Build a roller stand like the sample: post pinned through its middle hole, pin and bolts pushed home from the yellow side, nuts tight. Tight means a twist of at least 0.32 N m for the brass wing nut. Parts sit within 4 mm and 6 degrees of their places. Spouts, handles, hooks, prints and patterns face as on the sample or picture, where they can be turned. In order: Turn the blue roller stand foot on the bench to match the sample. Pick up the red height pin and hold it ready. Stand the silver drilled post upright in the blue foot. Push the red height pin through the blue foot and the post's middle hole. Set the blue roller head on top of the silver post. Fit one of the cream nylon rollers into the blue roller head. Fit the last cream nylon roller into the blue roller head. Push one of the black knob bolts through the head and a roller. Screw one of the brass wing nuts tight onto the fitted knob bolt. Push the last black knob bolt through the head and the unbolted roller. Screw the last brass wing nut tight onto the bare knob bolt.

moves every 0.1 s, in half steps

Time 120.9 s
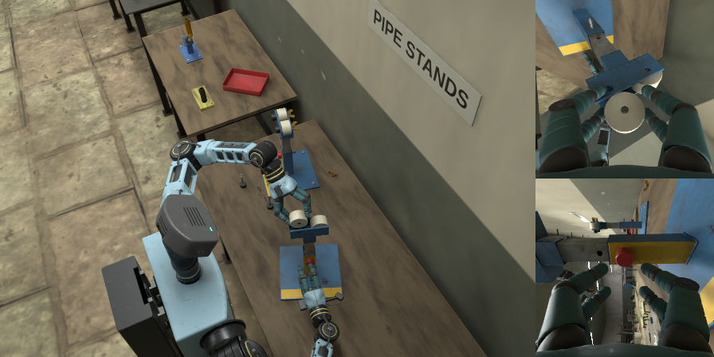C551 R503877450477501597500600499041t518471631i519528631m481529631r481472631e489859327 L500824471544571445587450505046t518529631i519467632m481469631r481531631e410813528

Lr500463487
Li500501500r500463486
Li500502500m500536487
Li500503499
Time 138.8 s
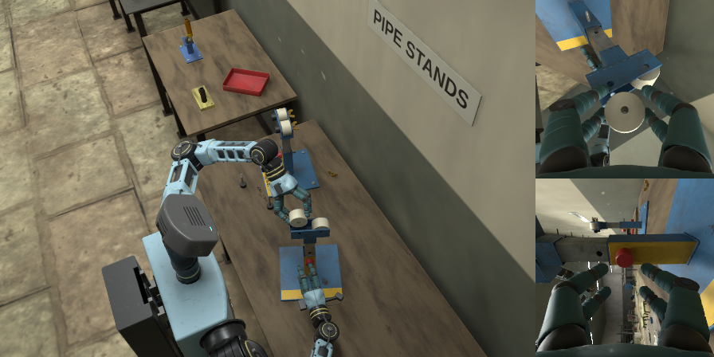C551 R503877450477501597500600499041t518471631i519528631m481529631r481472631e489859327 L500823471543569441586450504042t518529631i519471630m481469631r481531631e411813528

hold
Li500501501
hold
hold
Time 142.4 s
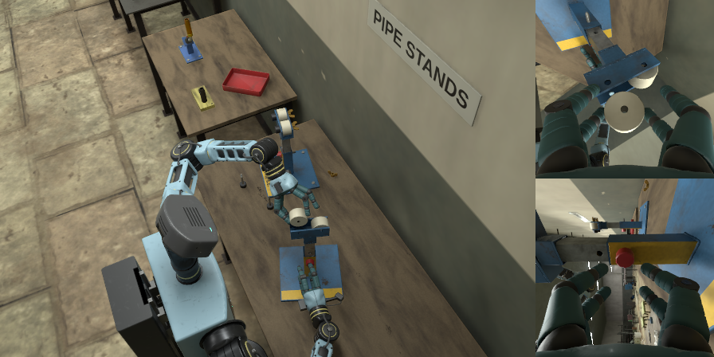C551 R503877450477501597500600499041t518471631i519528631m481529631r481472631e489859327 L501822471543568441586450505081t518555631i519458632m481467632r481533632e410813528

Lt500506500i500492500m500502500r500499500
Lt500506500i500492499
hold
hold
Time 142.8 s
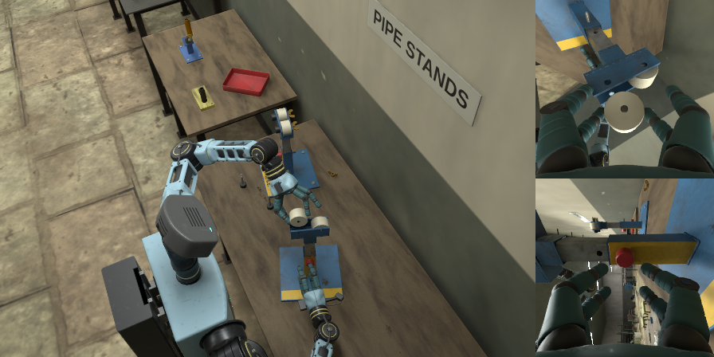C551 R503877450477501597500600499041t518471631i519528631m481529631r481472631e489859327 L501822471543568441586450505096t518562631i519450632m481466632r481533632e410813528

hold
Lt500503500i500495500
Lt500506499i500497500m500502500
Lt500506498i500497500
Lt500507498i500497500m500501500
Lt500506498
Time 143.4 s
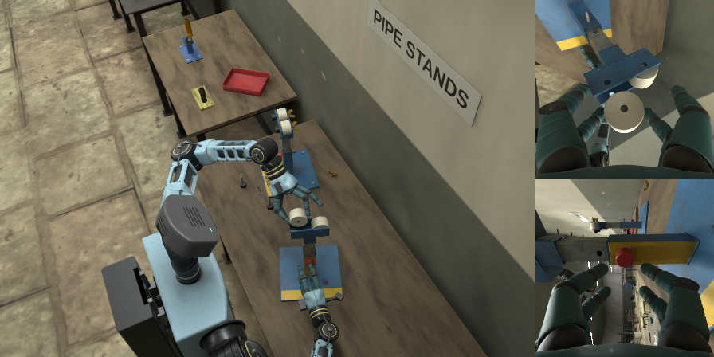C551 R503877450477501597500600499041t518471631i519528631m481529631r481472631e489859327 L501822471543568441586450505107t518569629i519446632m481466632r481533632e410813528

Li500497500r500499500
Li500497500
Li500497500
hold
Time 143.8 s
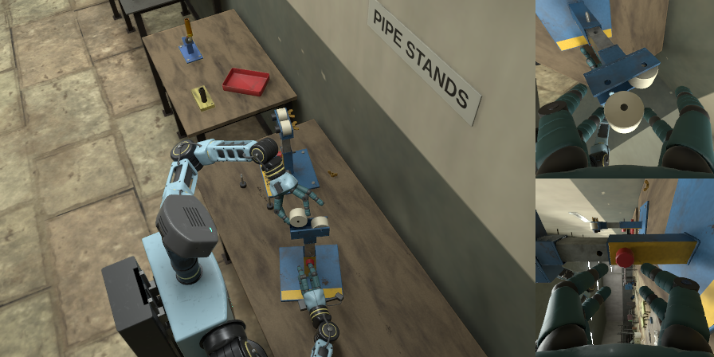C551 R503877450477501597500600499041t518471631i519528631m481529631r481472631e489859327 L501822471543568441586450505112t518573628i519442632m481466632r481533632e410813528

hold
L497498497504498499500i500495499
L495498496506496500500i500495499
L496498494513492500500i500495499
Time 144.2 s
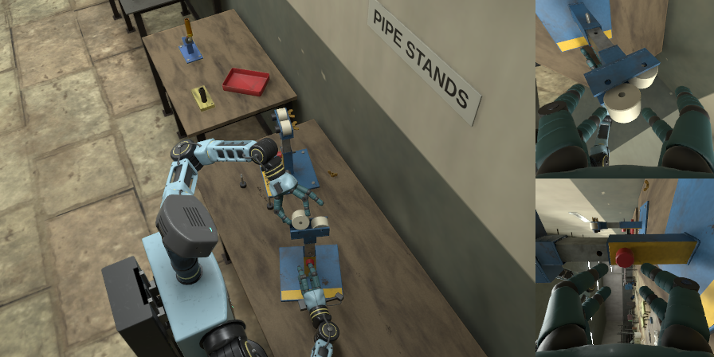C551 R503877450477501597500600499041t518471631i519528631m481529631r481472631e489859327 L500822471543569442586450505112t518573628i519438631m481466632r481533632e410813528

L494500494516490502500i500495499
L496500494516488502500i500496499
L496500494513490500500i500496499
L498498495509494499500i500496499
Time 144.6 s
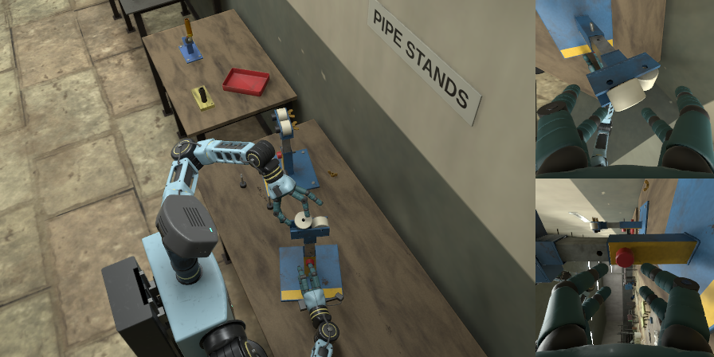C551 R503877450477501597500600499041t518471631i519528631m481529631r481472631e489859327 L500822471546574452586450506112t518573628i519433630m481467632r481533632e411812528

L497498497504498499500i500496499
Li500496499
hold
hold
L499502497
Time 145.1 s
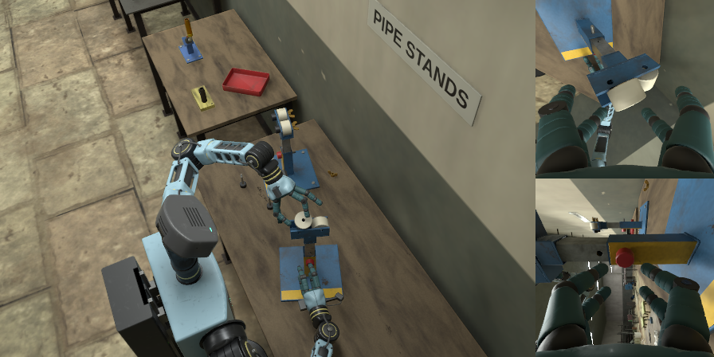C551 R503877450477501597500600499041t518471631i519528631m481529631r481472631e489859327 L500822471547575453586450506112t518573628i519428629m481467632r481533632e412811528

L499504497
L499508497
L499512497
L499514497
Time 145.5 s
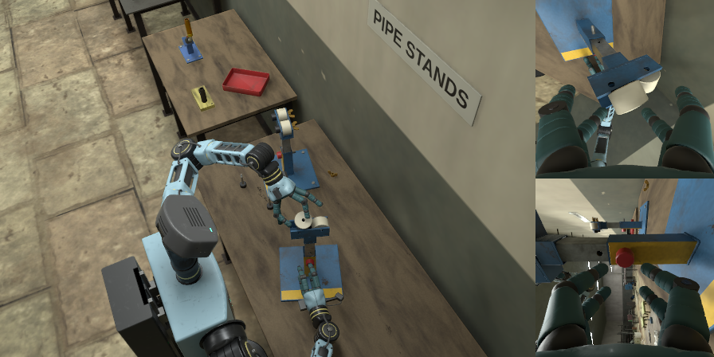C551 R503877450477501597500600499041t518471631i519528631m481529631r481472631e489859327 L500824470547575453586450506112t518573628i519428629m481467632r481533632e411812528

L498514499
L498510499
L498508499
hold
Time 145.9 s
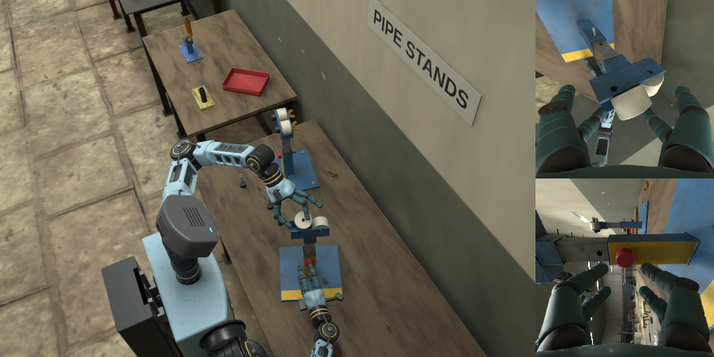C551 R503877450477501597500600499041t518471631i519528631m481529631r481472631e489859327 L500826471547575453586450506112t518573628i519428629m481467632r481533632e410812528

hold
hold
hold
L499490497t500481503i500518502m500494499r500507499
L499480497500502500500
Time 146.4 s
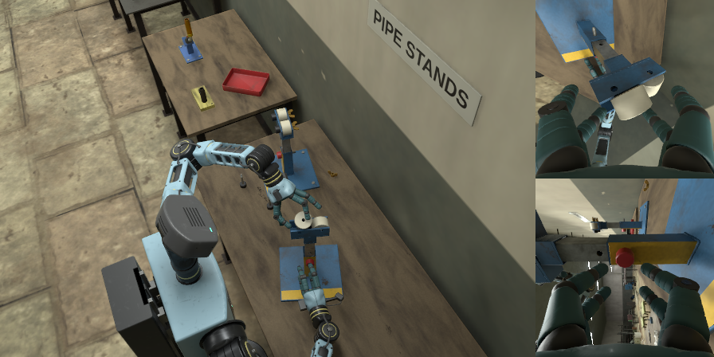C551 R503877450477501597500600499041t518471631i519528631m481529631r481472631e489859327 L500825471547575453586450506110t518563631i519436631m481464632r481535631e410812528

L499458497505508498500t500485501i500515501
L499440497512518491500t500488500i500512500e525484502
L497438497524538479500t500488500i500512500r500501500e527484501
L496448499537558468500t500488500i500513500
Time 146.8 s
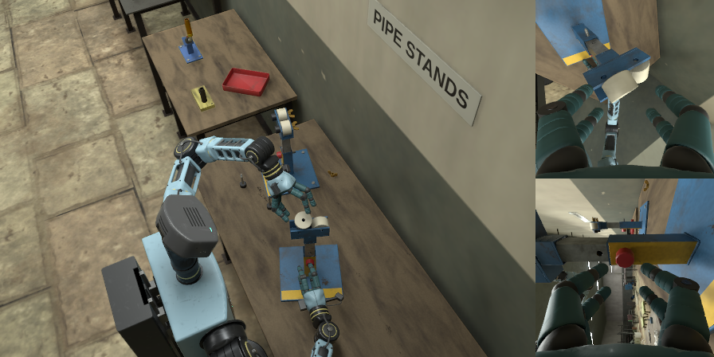C551 R503877450477501597500600499041t518471631i519528631m481529631r481472631e489859327 L500816471546576454582444489077t518546631i519453631m481461631r481539631e414810528

L494462498546574459500t500498500i500504500m500504500r500496500
L496472501552584455500t500490500i500516500m500517498r500483498
L494478498553588453500t500497500i500505500m500504500r500496500
L496480501554590453500t500487499i500518498m500512498r500487498
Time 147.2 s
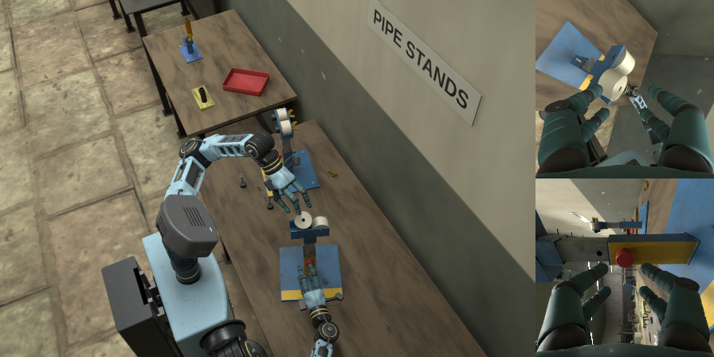C551 R503877450477501597500600499041t518471631i519528631m481529631r481472631e489859327 L499811471543578455547437438058t518538631i519464631m481470630r481530630e419809528

L494484500554592453500t500501500i500497500m500490501r500509501
L494484500554592455500
L494486500552594455500
L494486500552594455500m500495500
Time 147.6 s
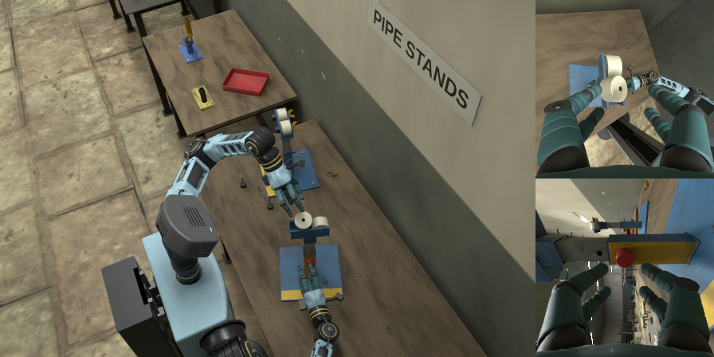C551 R503877450477501597500600499041t518471631i519528631m481529631r481472631e489859327 L498809471541581457489458410061t518539631i519462631m481462631r481538631e423810527

L494488500549594456500
L494488500551594457500
L496490501549594458500
L496492499549594458500
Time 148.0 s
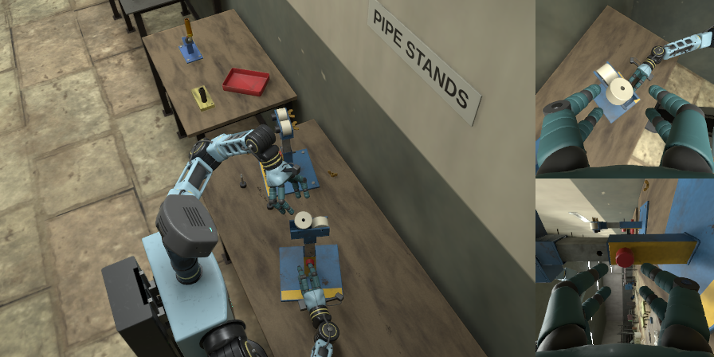C551 R503877450477501597500600499041t518471631i519528631m481529631r481472631e489859327 L497807472538583459434493425062t518539631i519461631m481461631r481539631e426810526

L500504494542584464500
L506516489535568472500
L510524484521544482500
L510528484512522491500
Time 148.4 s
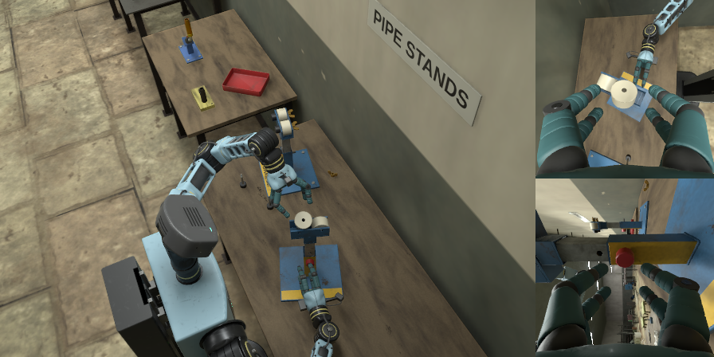C551 R503877450477501597500600499041t518471631i519528631m481529631r481472631e489859327 L499810470536584461412517455062t518539631i519461631m481460631r481539631e430812525

L507520487
hold
hold
hold
L501506496
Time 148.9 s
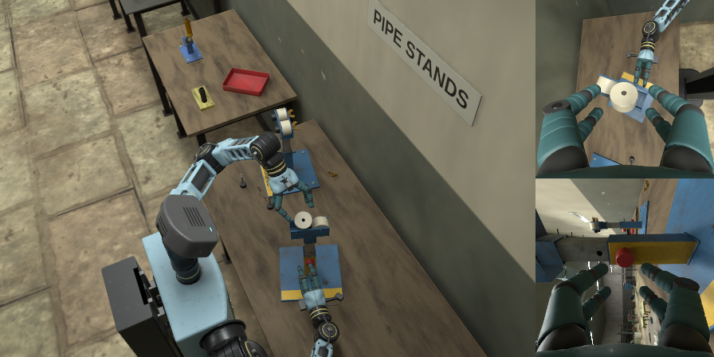C551 R503877450477501597500600499041t518471631i519528631m481529631r481472631e489859327 L499812469536585461412518457062t518539631i519461631m481460631r481539631e430813525

L505512493501500498500
L509524486
L512532483
L515538482503498499500
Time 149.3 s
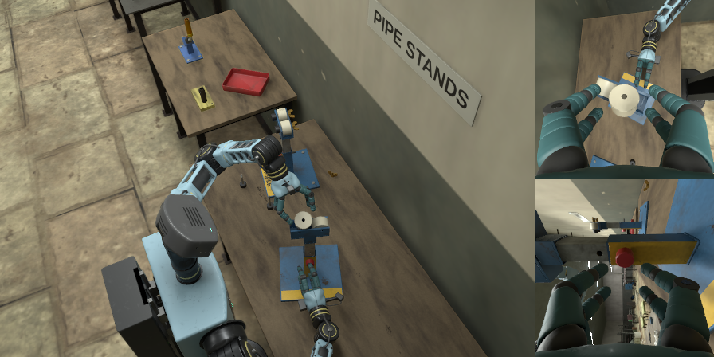C551 R503877450477501597500600499041t518471631i519528631m481529631r481472631e489859327 L501816467537585461412519457062t518539631i519461631m481460631r481539631e431814524

L515536482
L512530485
L508522488
L505514491
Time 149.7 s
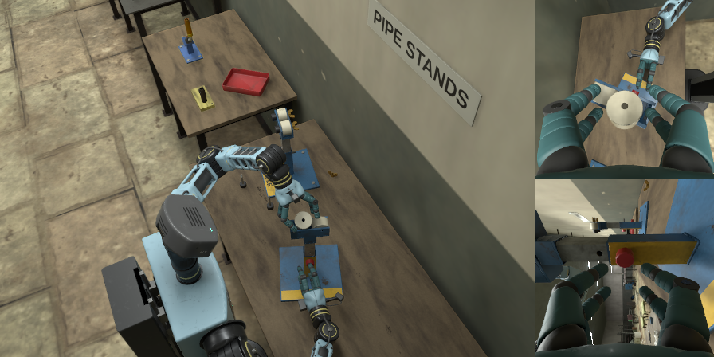C551 R503877450477501597500600499041t518471631i519528631m481529631r481472631e489859327 L504821465537585462412520457062t518539631i519461631m481460631r481539631e432817523

L502510494
L501506496
hold
hold
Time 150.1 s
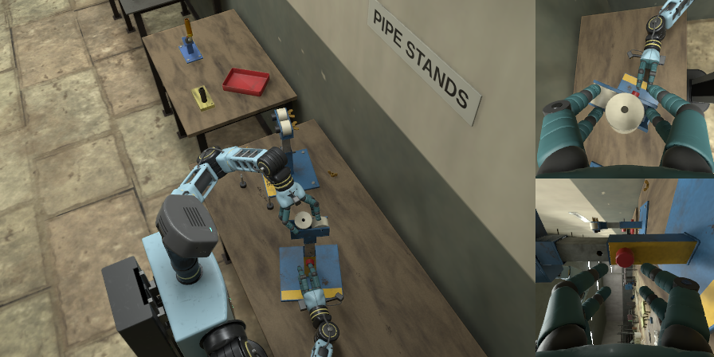C551 R503877450477501597500600499041t518471631i519528631m481529631r481472631e489859327 L504823464537585462412520457062t518539631i519461631m481460631r481539631e432817523

hold
Lt500495500i500505500m500505500r500495500
hold
Lt500495500i500505500m500505500
Lt500495500i500505500m500505500r500495500
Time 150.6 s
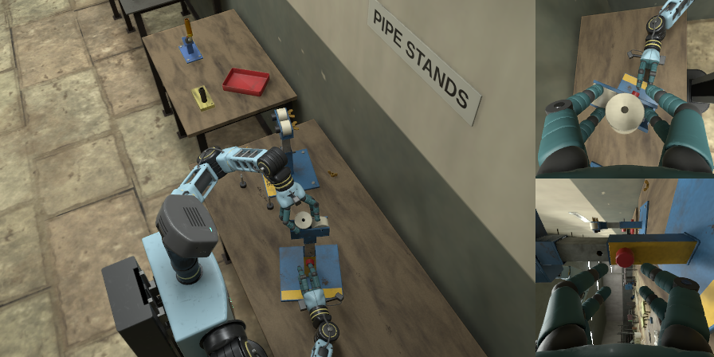C551 R503877450477501597500600499041t518471631i519528631m481529631r481472631e489859327 L504823464538585462412520457053t518534631i519465631m481465631r481535631e432817523

Lt500496500i500505500m500505500r500495500
Lt500498500i500503500m500503500r500497500
Lt500495499i500508499m500509499r500491499
Lt500491498i500515497m500516497r500484497
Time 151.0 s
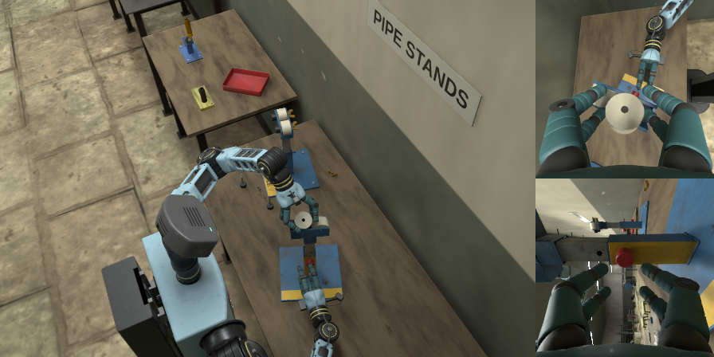C551 R503877450477501597500600499041t518471631i519528631m481529631r481472631e489859327 L504823464538585462412520457044t518530631i519470631m481467631r481533632e432817523

Lt500489497i500517495m500520495r500480495
Lt500503501i500496501m500503500r500497500
Li500490502
Lm500503500
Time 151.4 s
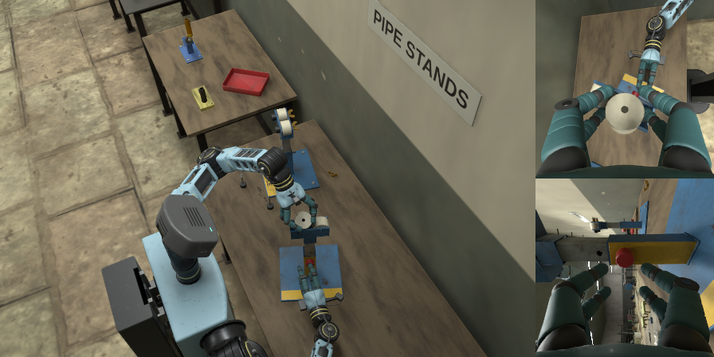C551 R503877450477501597500600499041t518471631i519528631m481529631r481472631e489859327 L504823464538585462412520457035t518527631i519476630m481467631r481533632e432817523

Lm500505499r500495499
hold
Lm500506499r500494499
L499494497m500506499
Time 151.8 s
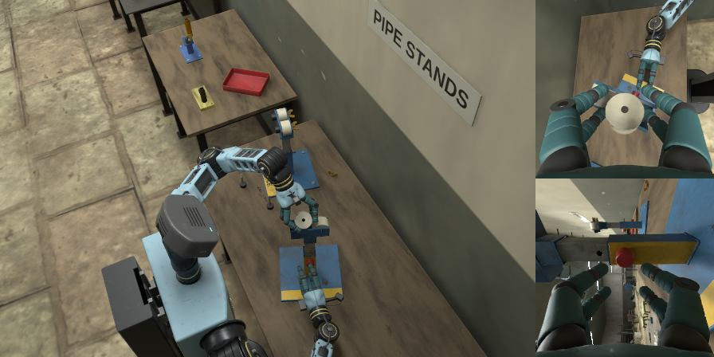C551 R503877450477501597500600499041t518471631i519528631m481529631r481472631e489859327 L504823464538585462412520457043t518529631i519471631m481467631r481533631e432817523

L497488497m500507499r500493499
L496472499497498501500
L498450499497494503500m500508499r500492498
L497440501491480507500
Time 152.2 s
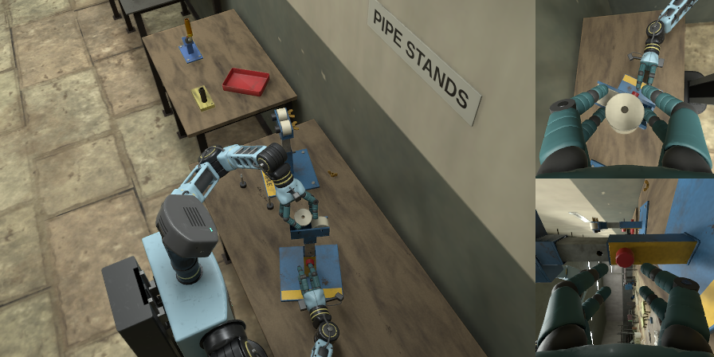C551 R503877450477501597500600499041t518471631i519528631m481529631r481472631e489859327 L504817465537585462413518454043t518529631i519471631m481468631r481532631e433816523

L496444501481460517500m500509499r500491498
L492462504470440525500
L492478504461426533500m500510499r500490499
L492492506458418536500
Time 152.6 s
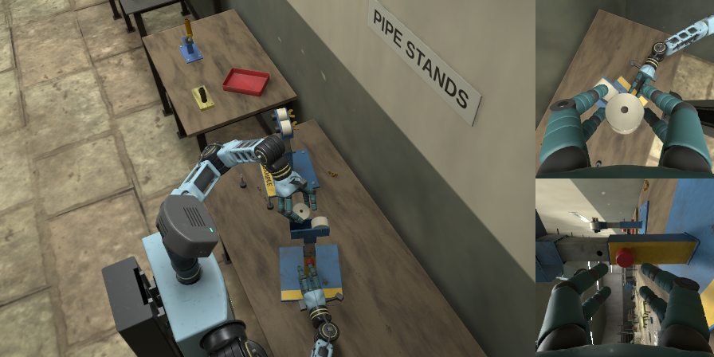C551 R503877450477501597500600499041t518471631i519528631m481529631r481472631e489859327 L503811465538584460433495426043t518529631i519471631m481468631r481532631e435812523

L491498507454414539500m500511498
L491502507454414539500r500489498e473492510
L491504507454414541500m500512498
L491504507454414541500r500488498
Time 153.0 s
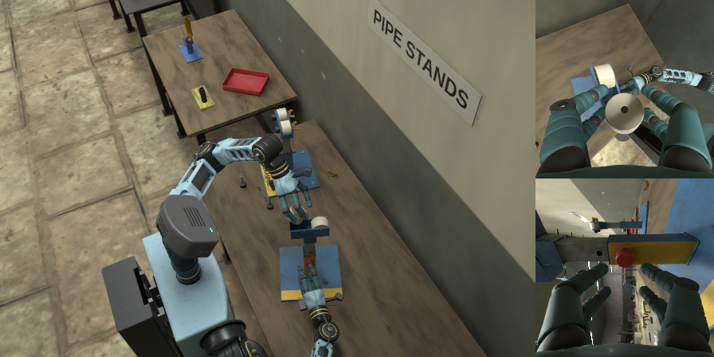C551 R503877450477501597500600499041t518471631i519528631m481529631r481472631e489859327 L502812467539582458482461409043t518529631i519471631m481468631r481532631e430812525

L491504507452414540500m500512498
L490504509451416542500m500513498
L490506509451418542500r500487498
L492506510451418542500m500514497
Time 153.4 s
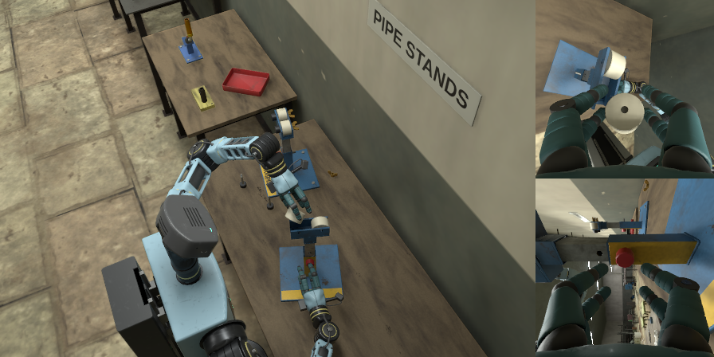C551 R503877450477501597500600499041t518471631i519528631m481529631r481472631e489859327 L501813468541579455537440429043t518529631i519471631m481468631r481532631e425812526

L492506510449418543500
L492506510449418543500m500515497r500486497
L492508512447420543500
L492516510452426540500m500515497r500485497
